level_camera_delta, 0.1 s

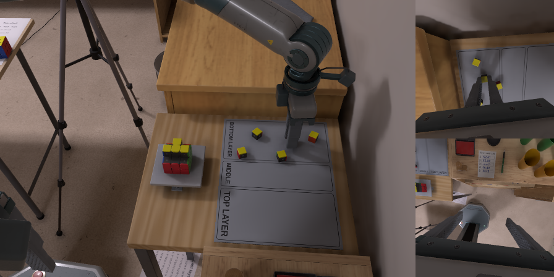R -212 406 102, 0 100 0, -17 0 -99, 128. L 156 717 585, 0 100 0, -1 0 -100, 17. Base. Camera 1603, -4 77 64, 100 5 0

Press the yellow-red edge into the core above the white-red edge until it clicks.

R500500500500500500500 L494460498500496500483 B500500500
